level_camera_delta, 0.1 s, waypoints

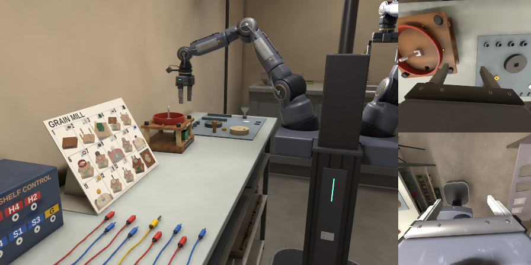R 878 75 1611, 0 100 0, 94 0 -35, 110. L -68 277 1618, 0 100 0, 44 1 90, 76. Base. Camera 474, 0 27 96, 100 0 0

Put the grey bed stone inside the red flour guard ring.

R500500500500500500500 L550540580501500500534 B500500500
